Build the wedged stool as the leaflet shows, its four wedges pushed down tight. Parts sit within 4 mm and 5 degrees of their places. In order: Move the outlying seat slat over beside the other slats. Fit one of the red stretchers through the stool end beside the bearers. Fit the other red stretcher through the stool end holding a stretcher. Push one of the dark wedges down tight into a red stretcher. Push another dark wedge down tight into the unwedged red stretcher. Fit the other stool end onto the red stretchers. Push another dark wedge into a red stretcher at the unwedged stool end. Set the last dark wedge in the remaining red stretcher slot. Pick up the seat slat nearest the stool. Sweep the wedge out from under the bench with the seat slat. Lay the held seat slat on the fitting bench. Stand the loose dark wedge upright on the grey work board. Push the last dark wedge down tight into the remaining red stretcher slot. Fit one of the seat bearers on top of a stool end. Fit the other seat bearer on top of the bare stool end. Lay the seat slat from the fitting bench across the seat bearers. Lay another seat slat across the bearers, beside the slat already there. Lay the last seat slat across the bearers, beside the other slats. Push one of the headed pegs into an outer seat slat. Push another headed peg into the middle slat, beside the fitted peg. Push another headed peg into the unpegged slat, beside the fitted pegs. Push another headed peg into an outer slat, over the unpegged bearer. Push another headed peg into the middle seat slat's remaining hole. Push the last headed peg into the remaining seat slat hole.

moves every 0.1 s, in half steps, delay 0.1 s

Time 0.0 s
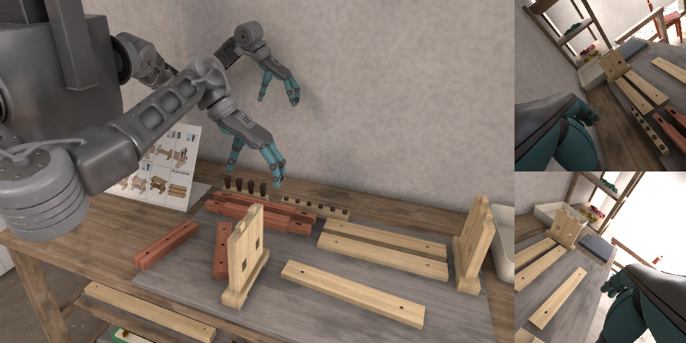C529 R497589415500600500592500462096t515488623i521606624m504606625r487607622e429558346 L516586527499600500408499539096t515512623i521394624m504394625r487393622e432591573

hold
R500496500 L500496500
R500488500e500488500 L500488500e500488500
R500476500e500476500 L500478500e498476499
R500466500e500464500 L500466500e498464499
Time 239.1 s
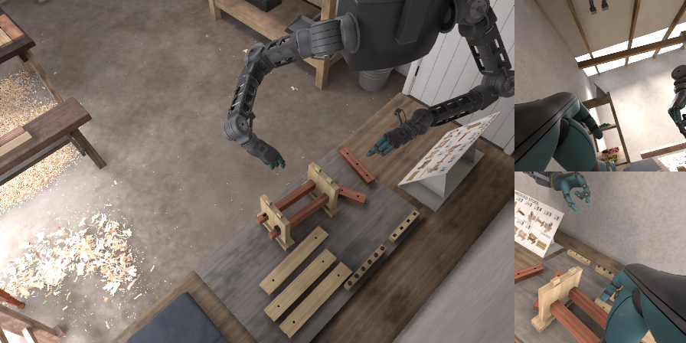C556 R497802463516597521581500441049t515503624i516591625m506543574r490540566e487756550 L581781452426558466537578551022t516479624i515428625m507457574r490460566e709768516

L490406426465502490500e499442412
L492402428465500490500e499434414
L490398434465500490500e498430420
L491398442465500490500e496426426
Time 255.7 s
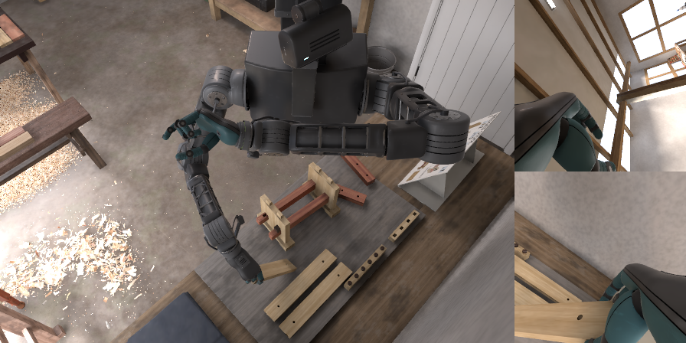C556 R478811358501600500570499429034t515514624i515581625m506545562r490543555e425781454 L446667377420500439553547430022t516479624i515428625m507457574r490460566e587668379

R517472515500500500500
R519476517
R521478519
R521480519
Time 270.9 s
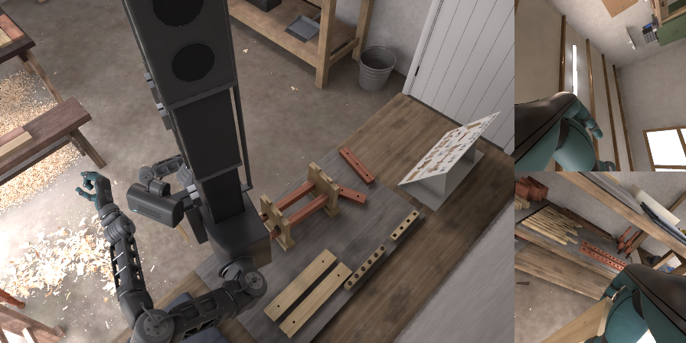C556 R372913468500600500550500413034t515514624i515581625m506545562r490543555e438854520 L339766421406500535469547417022t516479624i515428625m507457574r490460566e416768303

R557558487500492500500
R557558487500492500500
R555560487500490500500
R555560489500490500500
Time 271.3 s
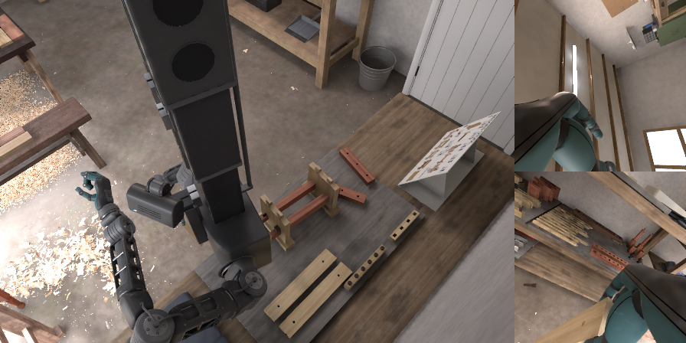C556 R384925466500600500555500417034t515514624i515581625m506545562r490543555e445853518 L339766421406500535469547417022t516479624i515428625m507457574r490460566e416768303

R555558489500490500500
R557558489500490500500
R555560487500490500500
R553562489500492498500
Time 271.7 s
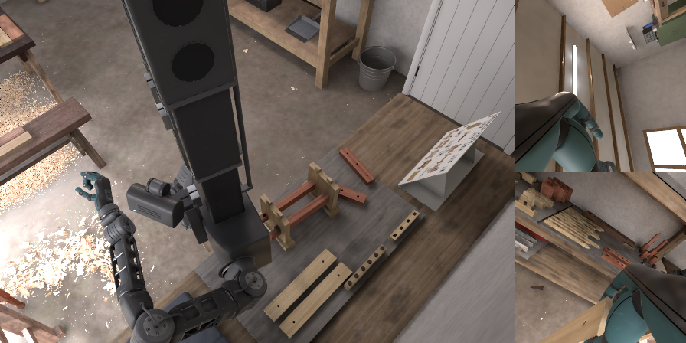C556 R396938463500600500561500421034t515514624i515581625m506545562r490543555e449853516 L339766421406500535469547417022t516479624i515428625m507457574r490460566e416768303

R549562489500492498500
R545562489500492500500
R543562490500492500500
R539562490e509520479
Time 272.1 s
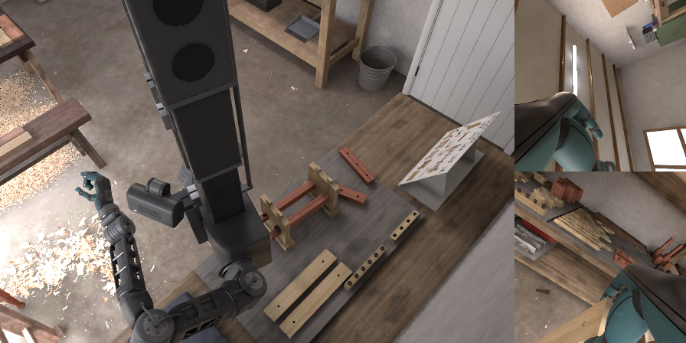C556 R406951461500600500566500425034t515514624i515581625m506545562r490543555e451856514 L339766421406500535469547417022t516479624i515428625m507457574r490460566e416768303

R536562492500496500500e509522475
R532562492
R530562494
R528562492
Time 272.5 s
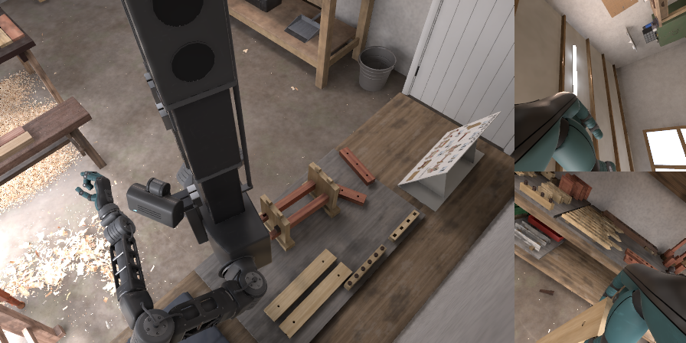C556 R413965459500600500568500426034t515514624i515581625m506545562r490543555e452861509 L339766421406500535469547417022t516479624i515428625m507457574r490460566e416768303

R528562492502498500500
R528564492
R526562495500498500500
R522554495e498526472
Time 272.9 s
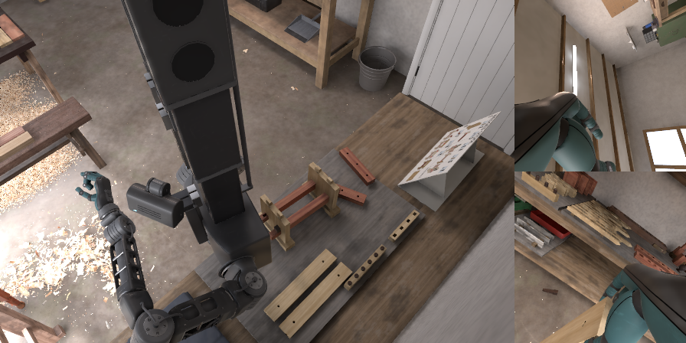C556 R419979457500600500568500427034t515514624i515581625m506545562r490543555e450866503 L339766421406500535469547417022t516479624i515428625m507457574r490460566e416768303

R518542497500498500500
R512524497
hold
hold
